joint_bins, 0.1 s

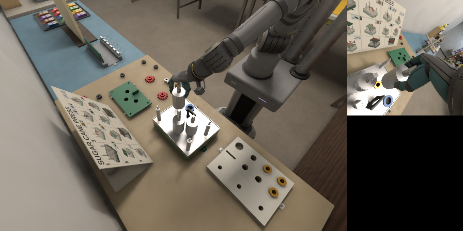R joints -32 23 -41 103 -26 49 85, 497 -117 256, 0 0 -100, 27 -96 0, 44, tips 13 14 104, 18 71 108, 3 69 106. Torso joints 576. Base. Camera 796 161 718, -38 -40 -83, -72 70 -1

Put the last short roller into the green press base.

130 136 130 130 129 119 132 90 128 128 128 128 128 128 128 128 128 128 128 128 128
